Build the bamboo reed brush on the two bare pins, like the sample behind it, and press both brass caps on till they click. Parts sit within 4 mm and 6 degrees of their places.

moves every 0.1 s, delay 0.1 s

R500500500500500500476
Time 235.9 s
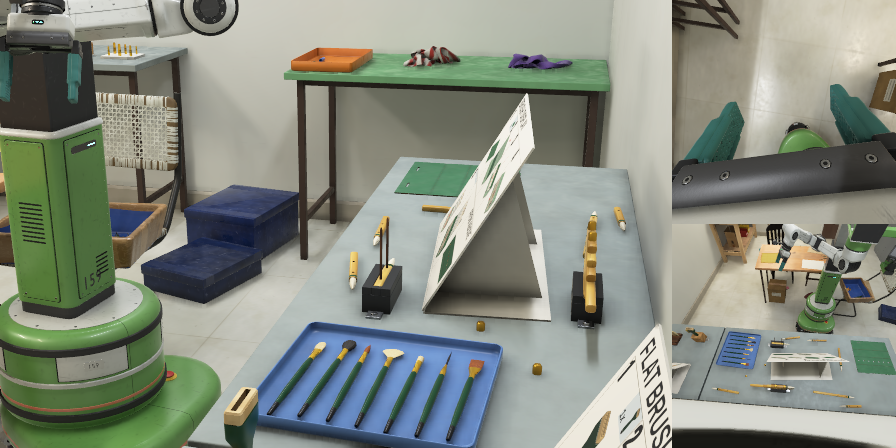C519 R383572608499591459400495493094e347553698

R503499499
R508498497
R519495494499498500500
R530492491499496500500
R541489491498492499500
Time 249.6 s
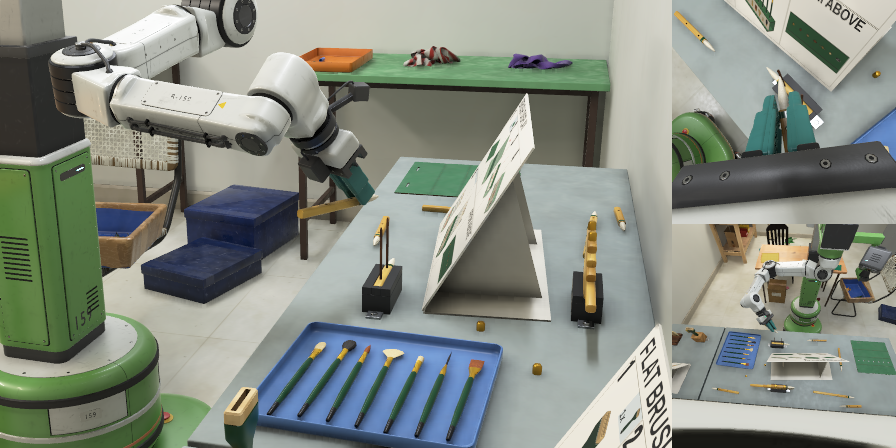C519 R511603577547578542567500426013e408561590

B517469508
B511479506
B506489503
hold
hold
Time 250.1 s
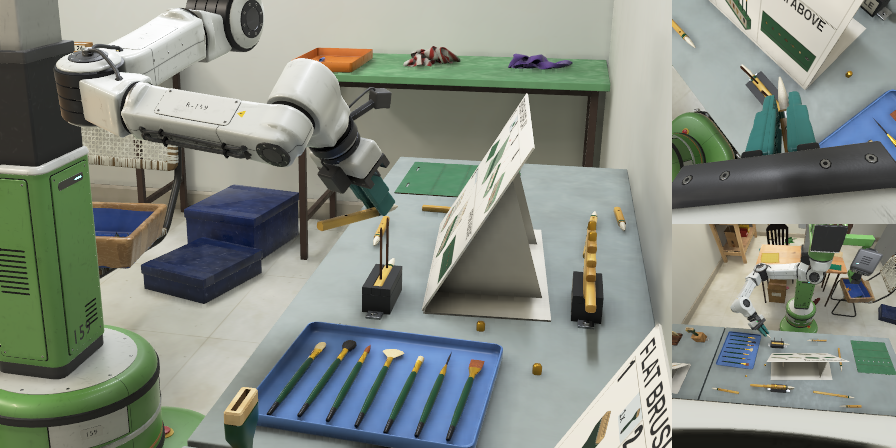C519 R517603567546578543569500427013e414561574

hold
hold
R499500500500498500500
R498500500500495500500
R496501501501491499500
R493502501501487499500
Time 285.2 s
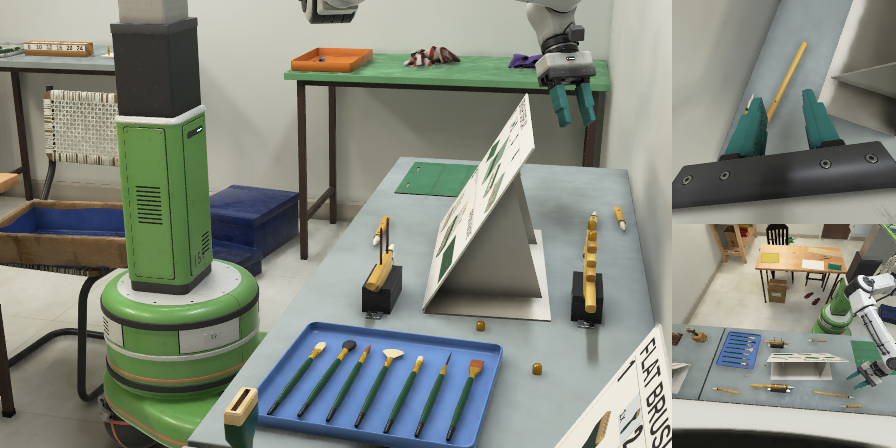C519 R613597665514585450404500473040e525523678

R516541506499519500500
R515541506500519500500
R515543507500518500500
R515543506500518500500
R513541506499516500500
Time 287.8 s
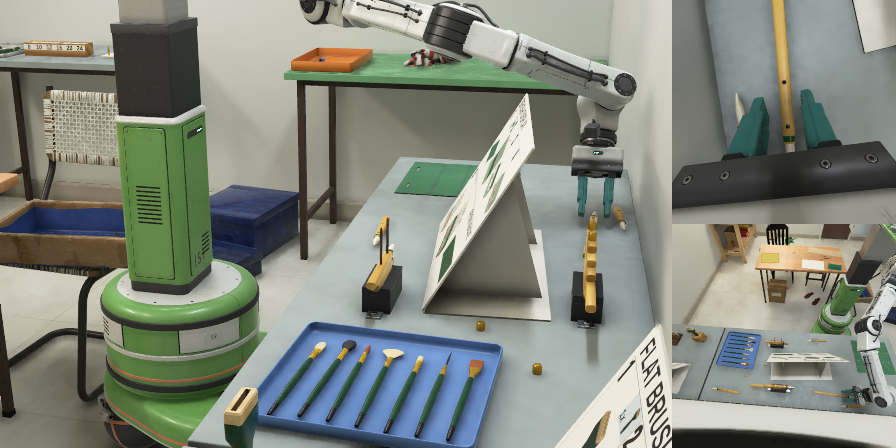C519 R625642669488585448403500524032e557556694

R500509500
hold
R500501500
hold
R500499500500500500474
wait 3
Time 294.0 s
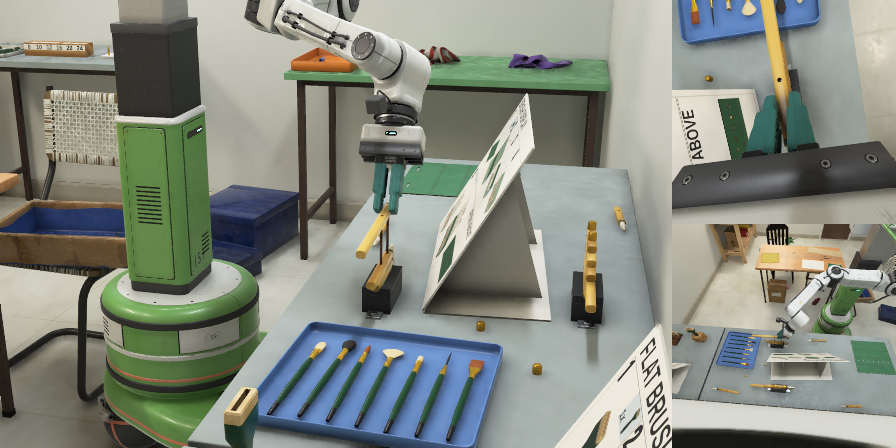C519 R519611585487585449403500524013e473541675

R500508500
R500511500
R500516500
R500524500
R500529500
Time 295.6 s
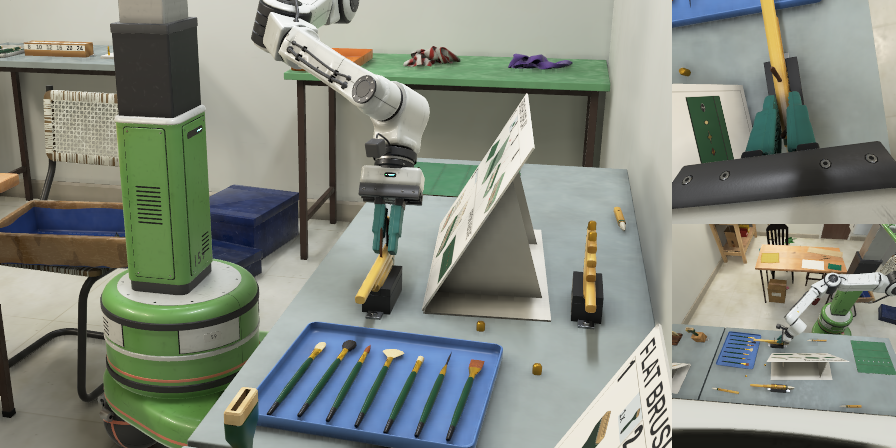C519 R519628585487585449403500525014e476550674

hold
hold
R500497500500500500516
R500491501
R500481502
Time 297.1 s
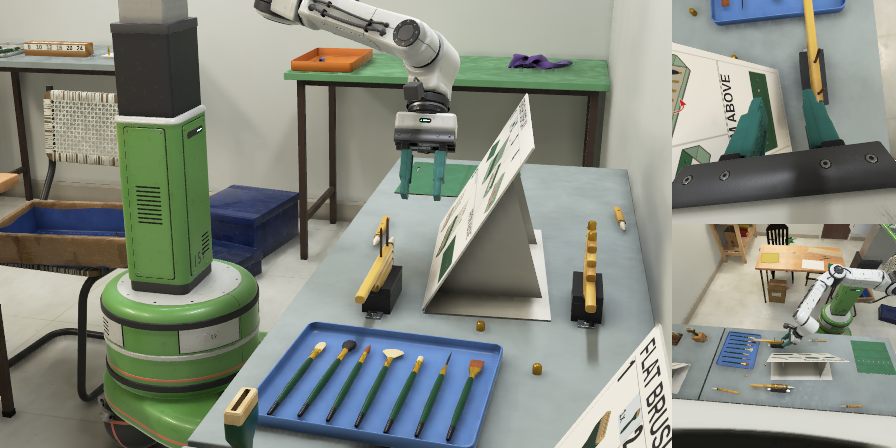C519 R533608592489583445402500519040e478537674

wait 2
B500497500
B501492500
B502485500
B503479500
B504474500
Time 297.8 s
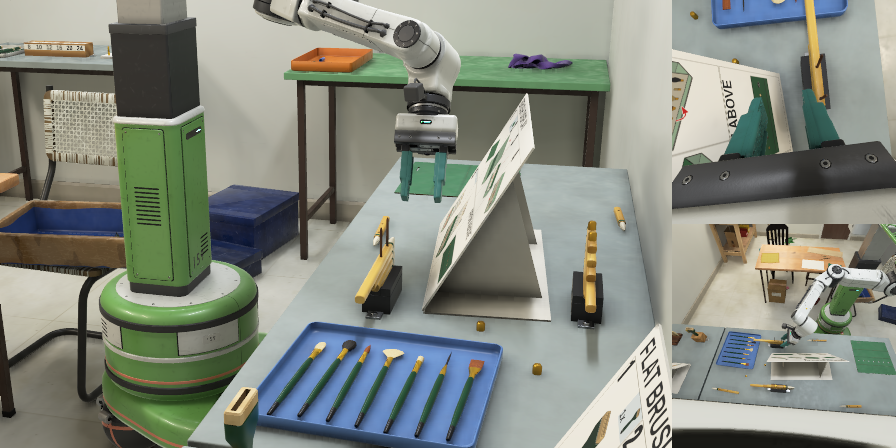C519 R533608588489583445402500519040e478537670

B504469501
B505464501
B506460500
B506455500
B506451501
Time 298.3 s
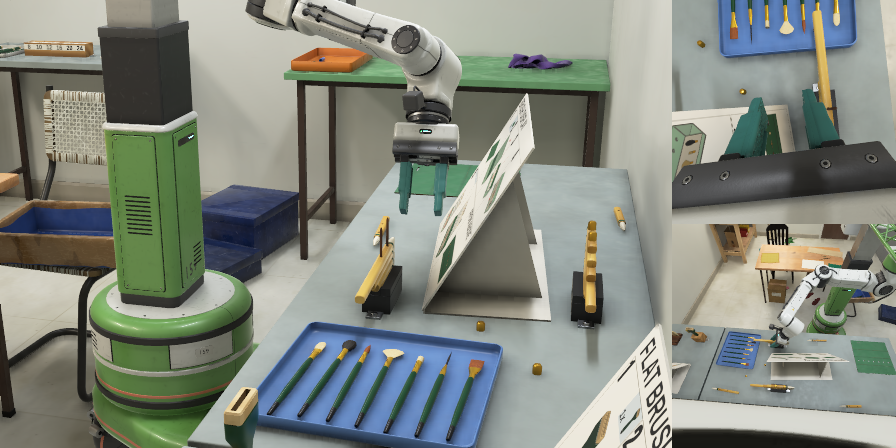C519 R531608570489583445402500519040e476537652

B507448501
B508445501
B508443501
B508442501
B508441501
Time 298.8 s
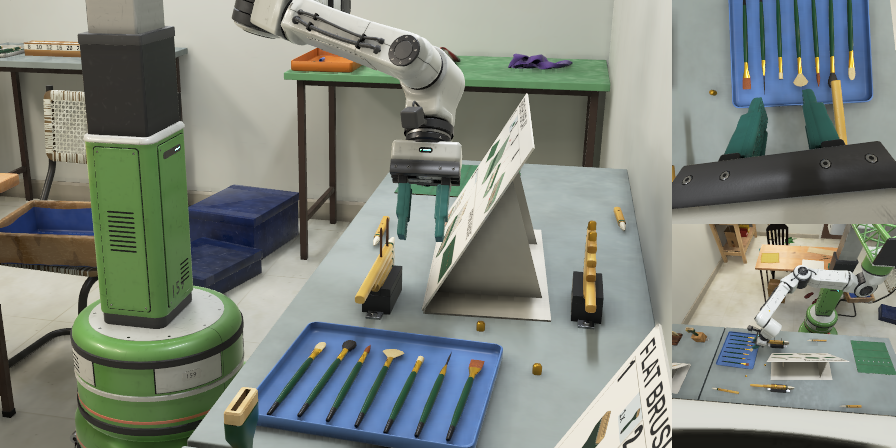C519 R529608541489583445402500519040e473537623

B509440501
B509440500
B508441500
B507442501
B507444501
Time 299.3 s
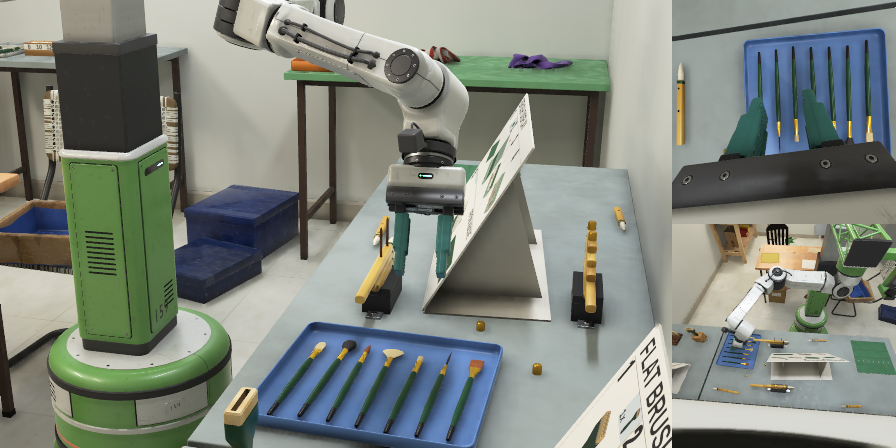C519 R525608508489583445402500519040e469537590

B508447501
B507450501
B506453500
B506457500
B506462501
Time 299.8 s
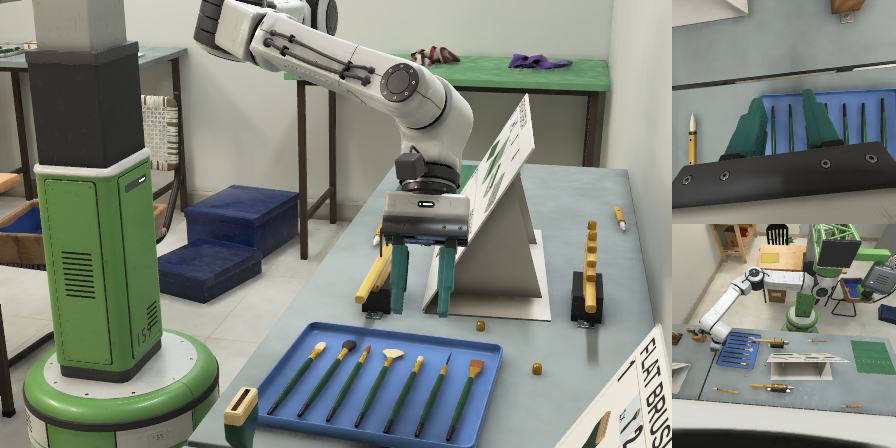C519 R523608480489583445402500518040e466537561

B505467501
B504472500
B503478500
B502484500
B501489500
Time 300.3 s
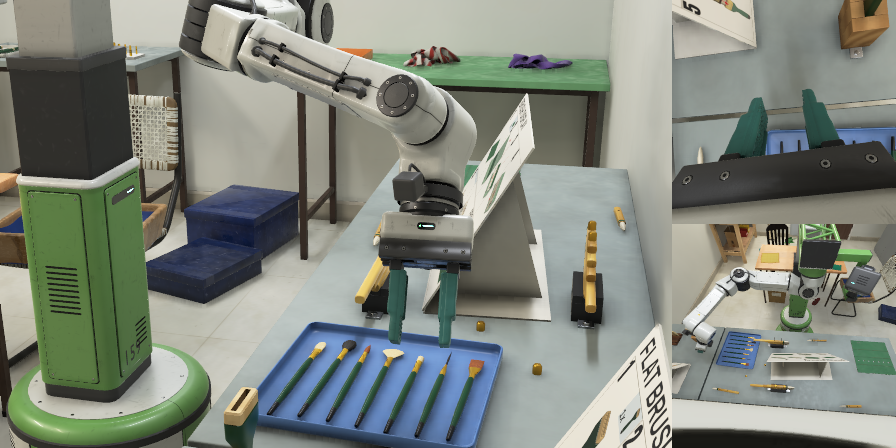C519 R521608462489583445402500518040e465537544

hold
hold
hold
hold
hold
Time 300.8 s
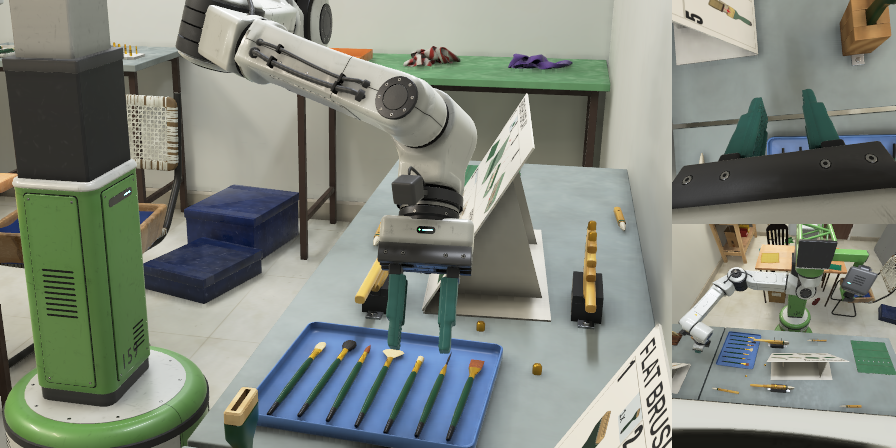C519 R521608460489583445402500518040e464537541

hold
R505501502
R512503505499499500500
R524506510498498500500
R534510514497497501500
R544515518497497501500
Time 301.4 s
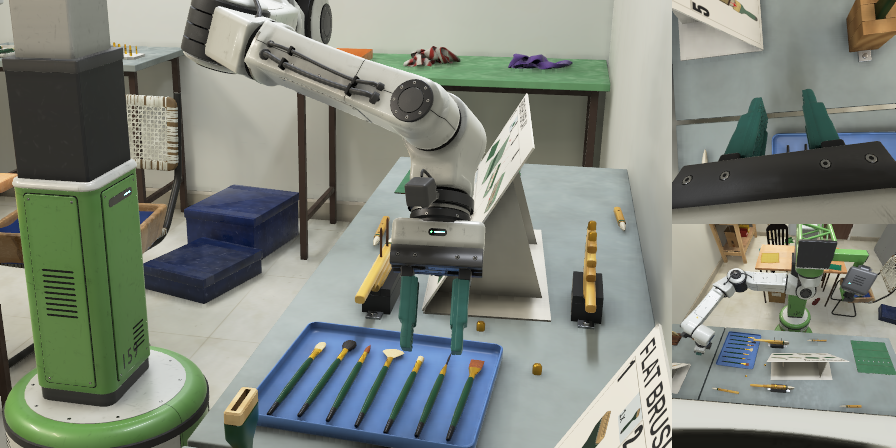C519 R526609462490582444401500517040e467537541

R548519520496498500500
R549521521496498500500
R549522521496498500500
R550520521497497500500
R550520522497496501500
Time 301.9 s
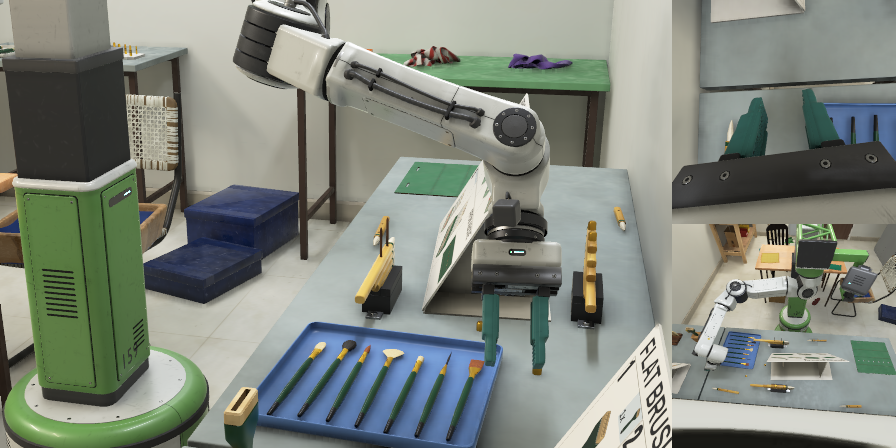C519 R550619472492578438401500513040e485542539

R550518522496496501500
R550517523496495500500
R545516521496495500500
R537516518497496500500
R524514511498497500500
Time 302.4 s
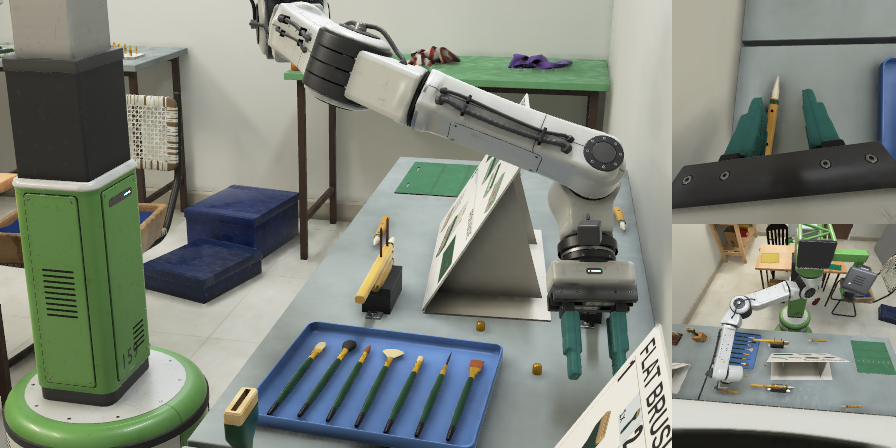C519 R576629483496574433400500505040e506550542

R512511506
R503506502
R501502501
hold
hold
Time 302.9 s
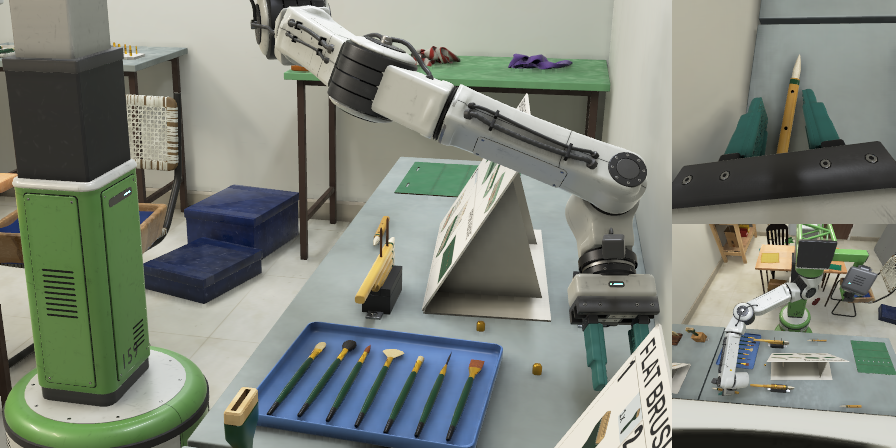C519 R583634486498573431400500502040e512553544

R500503500
R501507500
R501513500499501499500
R501517500499501499492
R500516500
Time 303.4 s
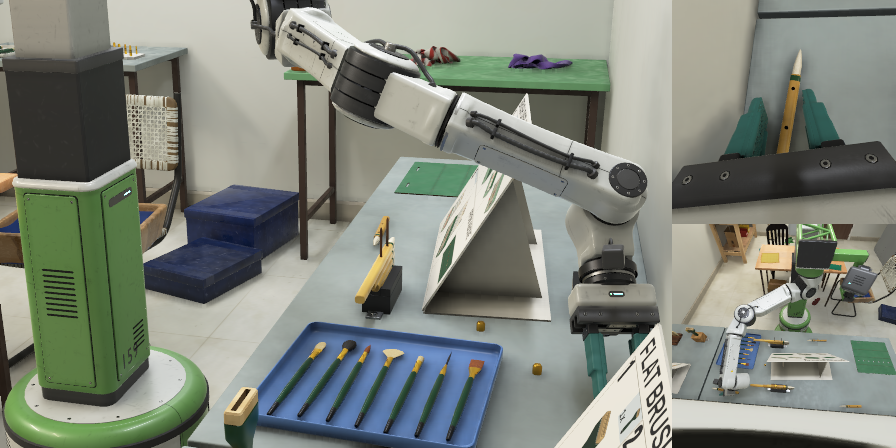C519 R583638486498572431400500503040e513555544

R500513500
R500510500
R500508501
R500505501
hold
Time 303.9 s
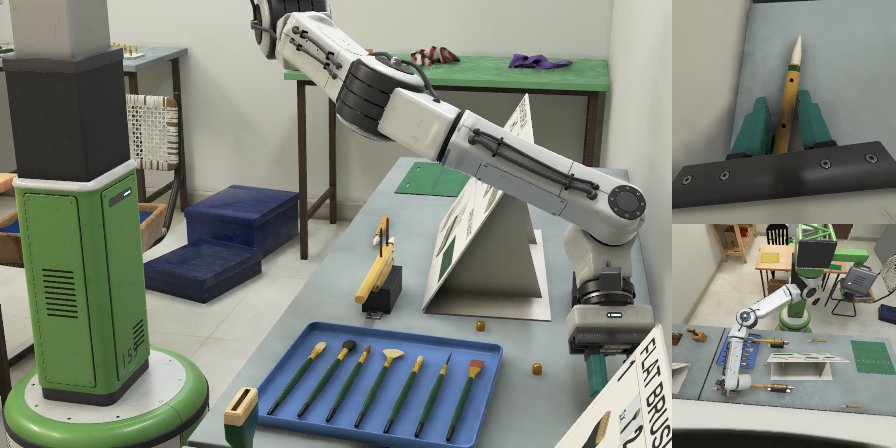C519 R583644486498572431400501503032e515560546

hold
R500499500500500500468
hold
hold
hold
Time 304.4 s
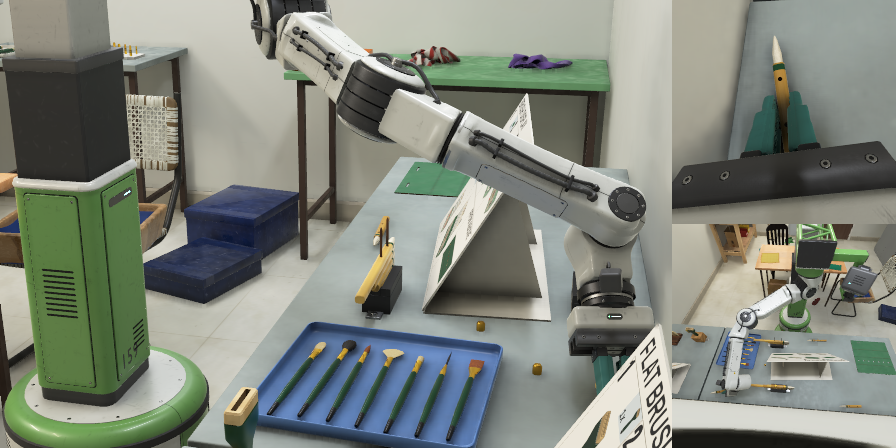C519 R584644486498572431400501503014e515560546

hold
hold
R499494500
R498488501501498500500
R497479502501493500500
R495473503502488500500
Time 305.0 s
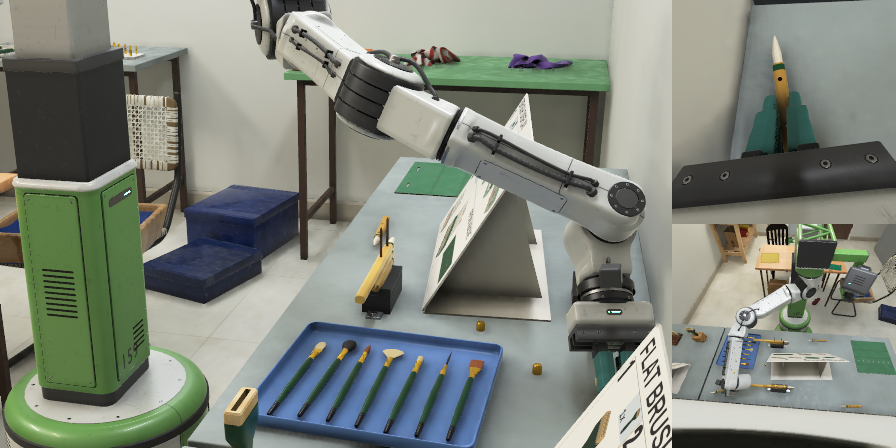C519 R583642487499572431400501502013e514559545

R492470504503484500500
R491471506503482500500
R491473507502481501500
R491475508503481501500
R490476509503481501500
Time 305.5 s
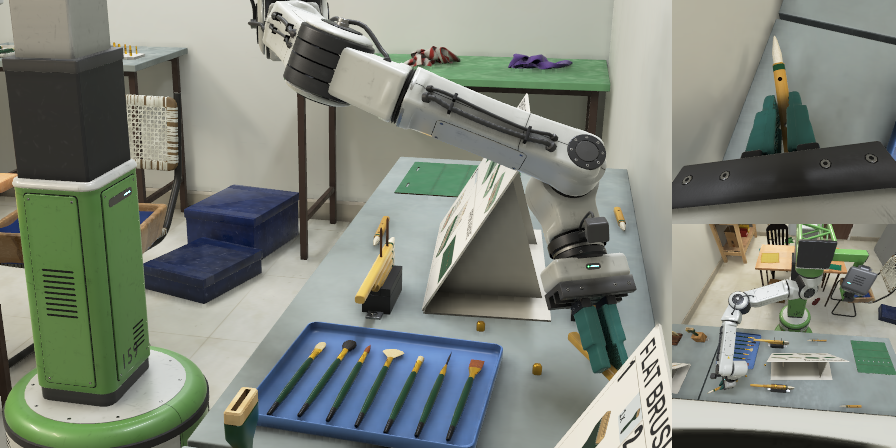C519 R579628489517575436403500474013e496546540

R489478510502481501500
R488480512502481501500
R488482512502481500500e468481502
R487483513502480500500e469484503
R487485515502480501500
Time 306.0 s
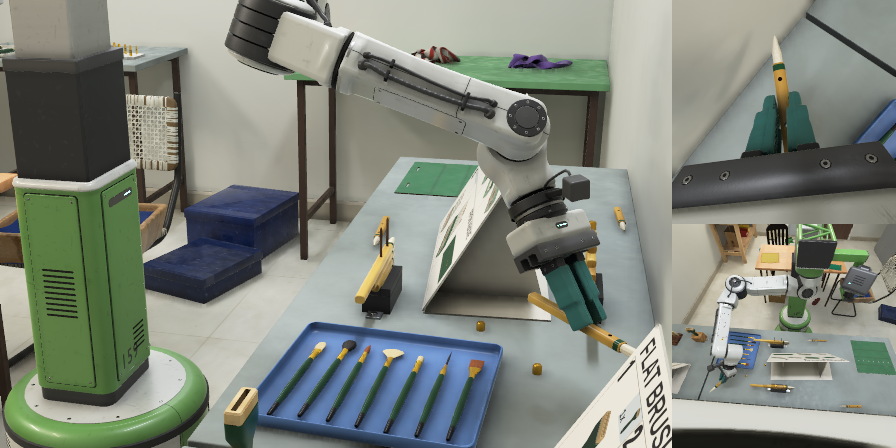C519 R574616495536578448418500443013e479536539

R485486517501481501500
R485488518501481501500
R483490519501481500500
R483492521500480500500
R482494523500480500500
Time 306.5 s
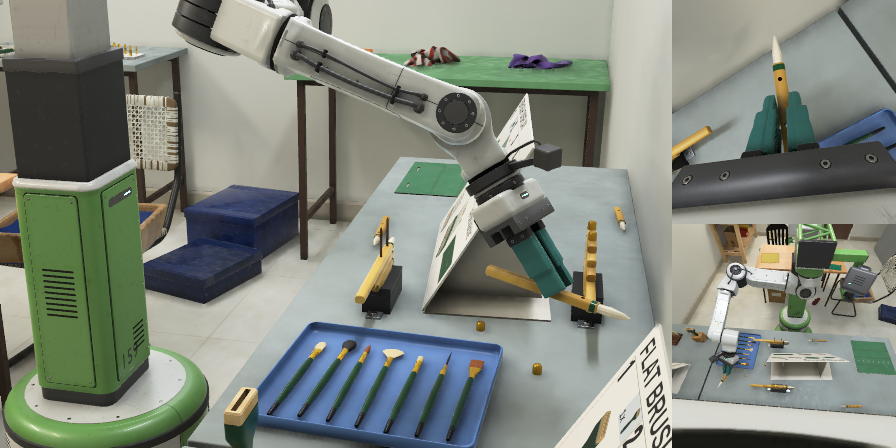C519 R566609504550579465443500418013e462531542

R481496524500480500500
R480497525500480499500
R479498526500480499500
R479499527500480499500
R479501527500481499500
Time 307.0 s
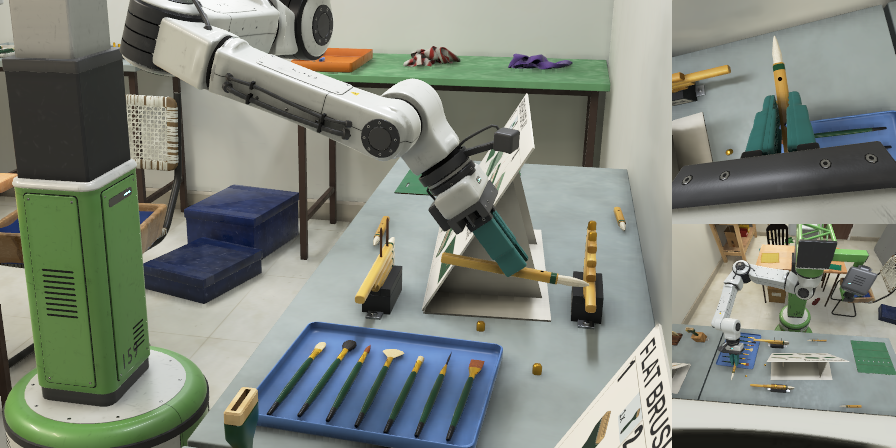C519 R556607517560579485475500403013e444539548

R479501527500481499500
R479501527500480499500
R479501526500480498500
R479501526501480498500
R479501525501480499500
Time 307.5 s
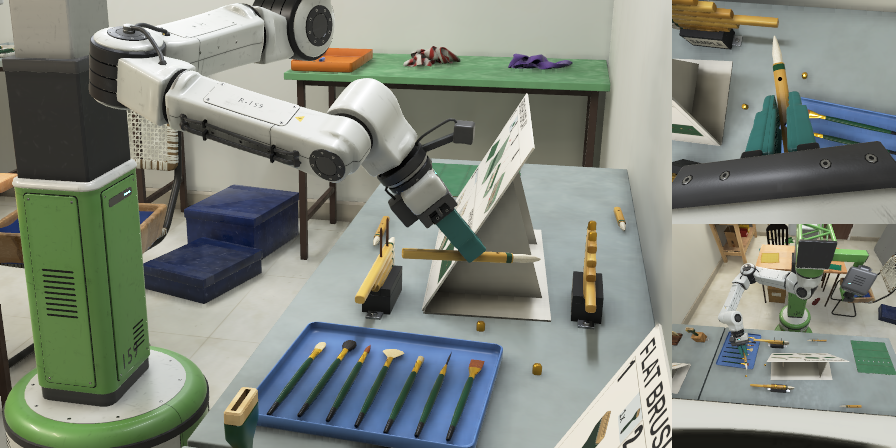C519 R544608531563577506510500400013e430552555

R480501525500480499500
R480501524500481499500
R480500523501481499500
R481499522501480499500
R481499522501480499500
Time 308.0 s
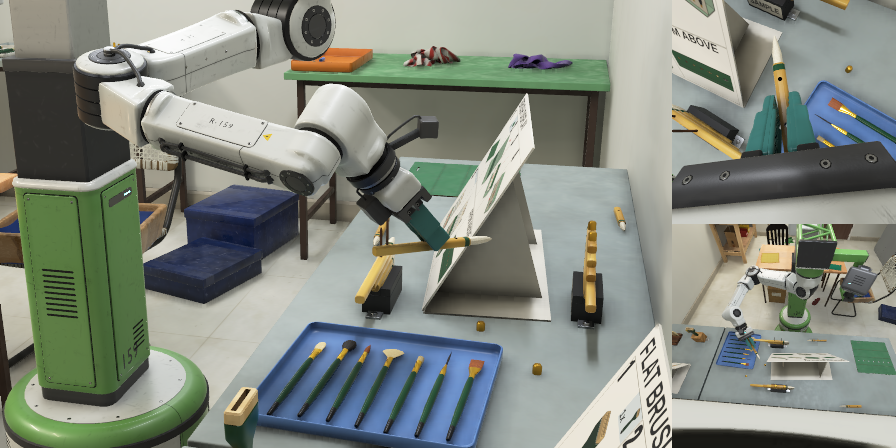C519 R534608544559576529544500410013e424559561

R481499521501481499500
R482498520501481500500
R482498520501480500500
R482498520501480499500
R483498520501481499500
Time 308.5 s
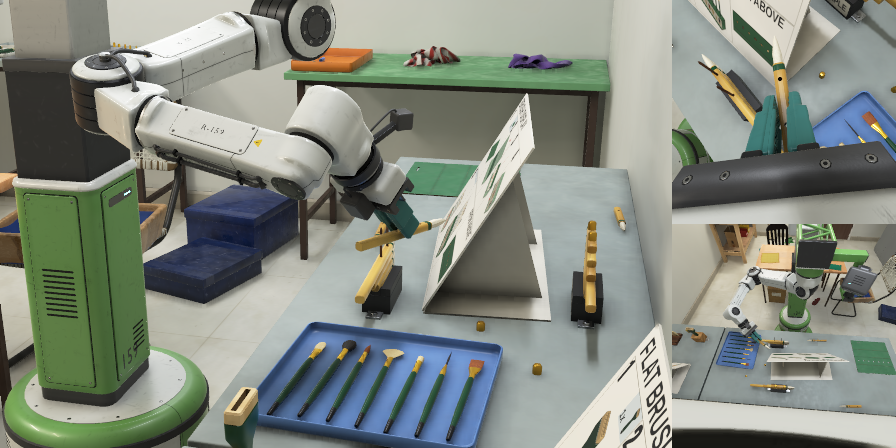C519 R524607554546574549572500431013e423561563

R483499520501481500500
R483499520501481500500
R484500519501481500500
R486501518501483500500
R489502517501485500500
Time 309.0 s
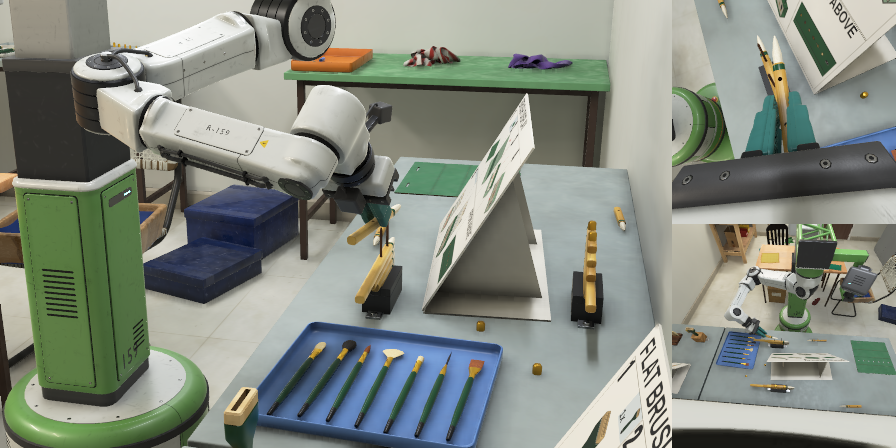C519 R515607565527573563592500460013e423560562

R493503514501490500500
R497505511500494500500
R499503506
R500501502
hold
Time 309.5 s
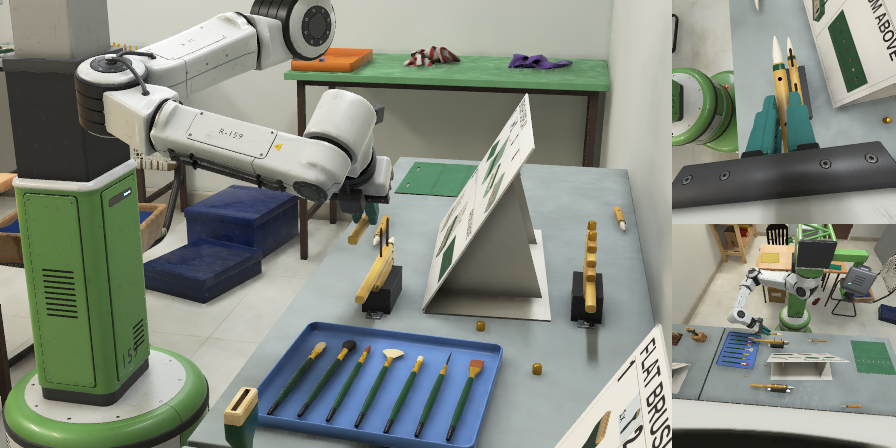C519 R512608572517572567597500476013e424561561

hold
hold
R502500505
R506501511
R511502519
R515503525
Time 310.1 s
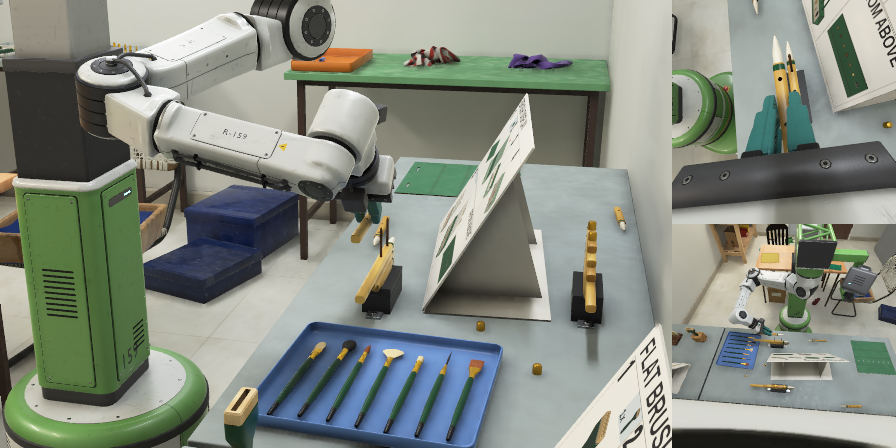C519 R513609575517572567597500475013e425562561

R514504524
R510504518e505503497
R505504509e503500498
R502505503
R500506500
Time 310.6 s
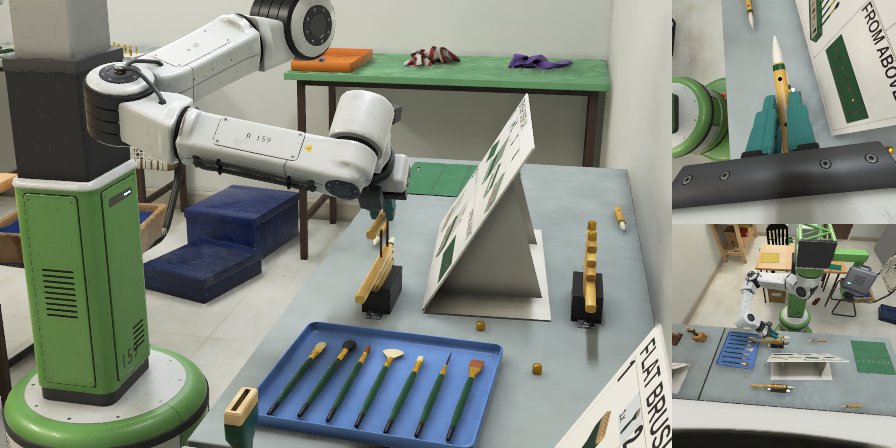C519 R519611583517572567597500476013e428564560

R500506500
R500508500
R500512500
R500519500
R500523500
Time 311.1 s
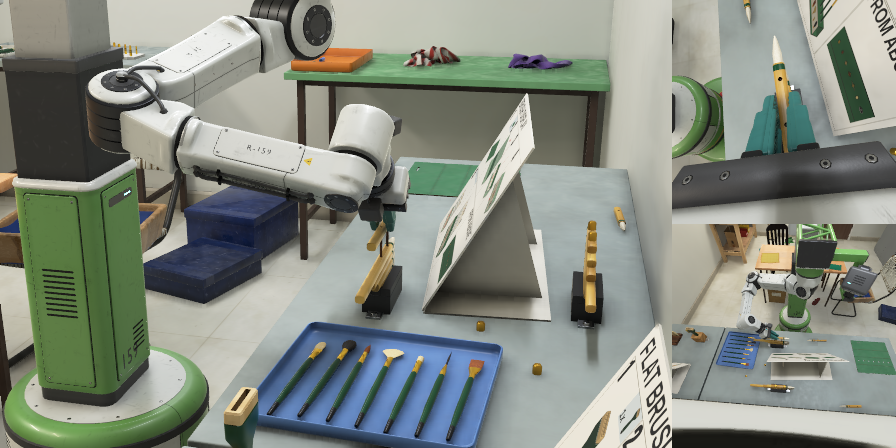C519 R519616584517572567597500476013e428566560

R500521500
R500514500
R499507500
hold
R500500500
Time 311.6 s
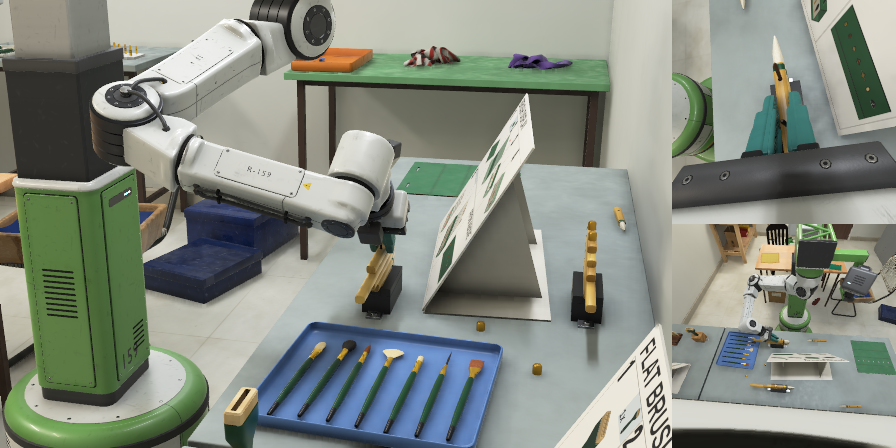C519 R519624584517572567597500475013e429571561

hold
hold
R500500500500500500511
hold
hold
hold
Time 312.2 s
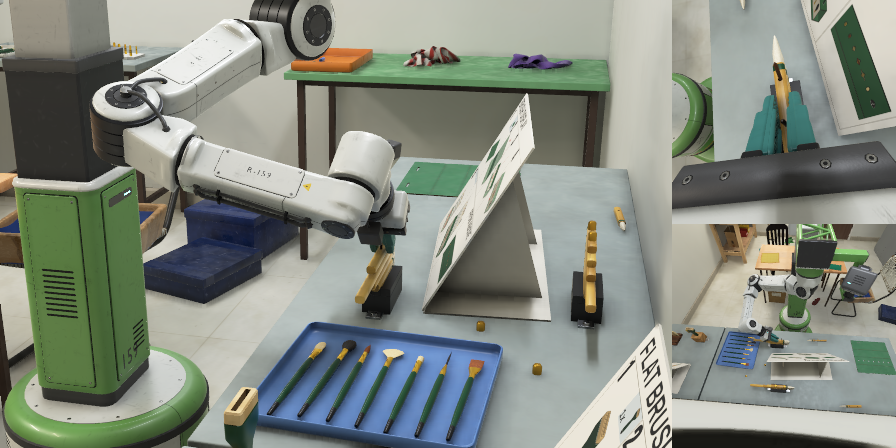C519 R519624583517572567597500476013e429571561

hold
hold
R500499500500500500516
R500496500
R500491499
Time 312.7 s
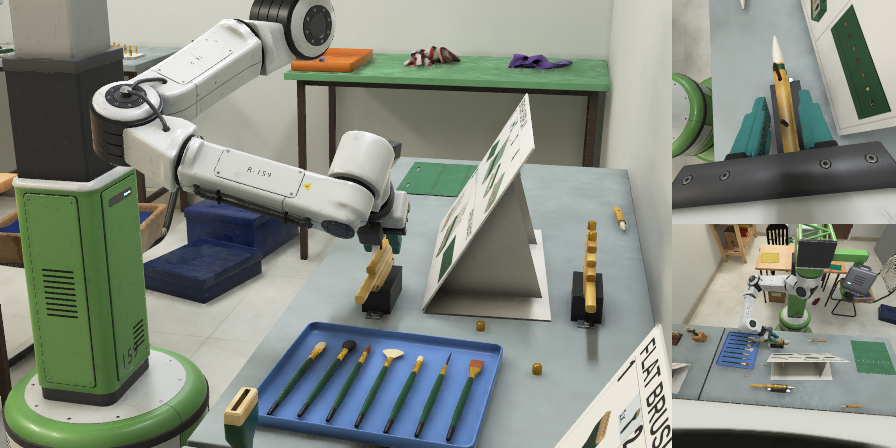C519 R519624583517572567597500475037e429571561

R499482498
R499472497
R499467497
R499467497
R499475498500501500500
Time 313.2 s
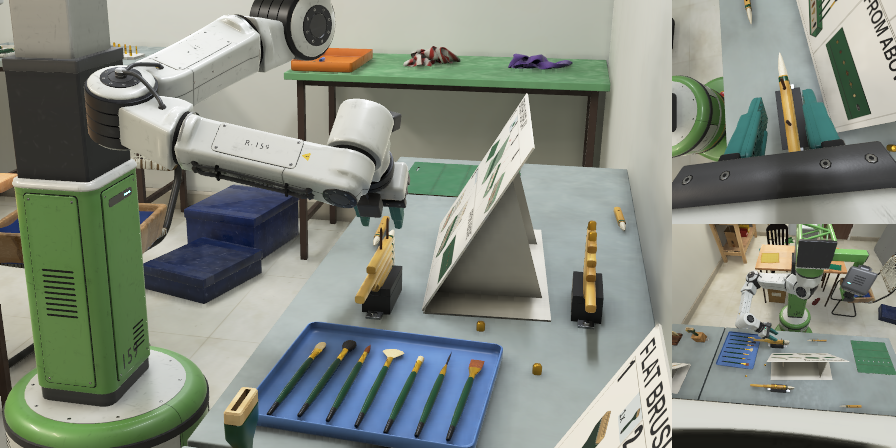C519 R518612582517572567597500476040e428565560

R498485499
R499493500
R500497500500500500500
hold
hold
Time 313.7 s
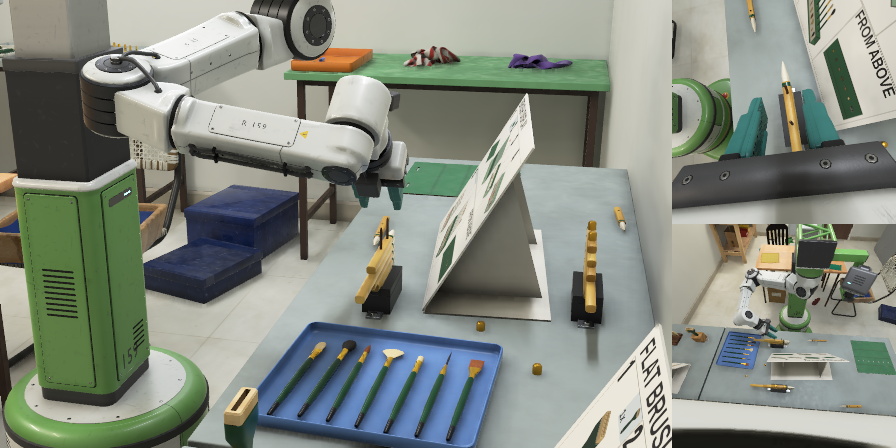C519 R518606582517572567597500475040e427561560

hold
B499503500
B498510500
B496518499
B494526498
R499500500 B492533498
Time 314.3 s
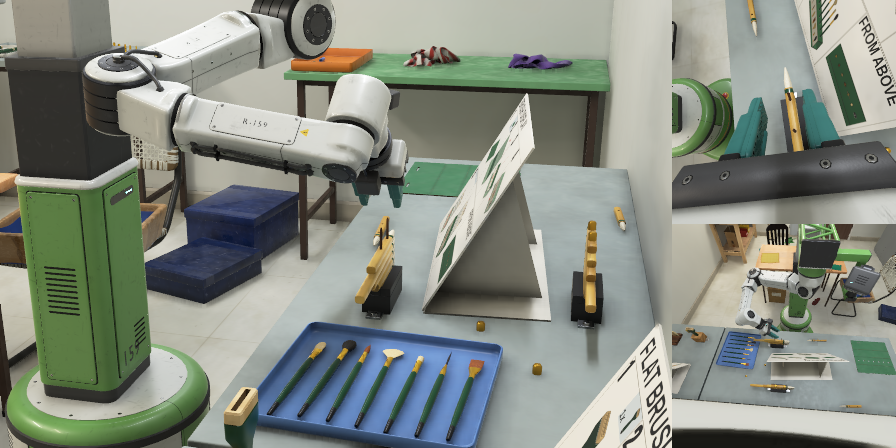C519 R518606586517572567597500475040e427561564

B491539498
B490544498
B489548498
B488552498
B487554498
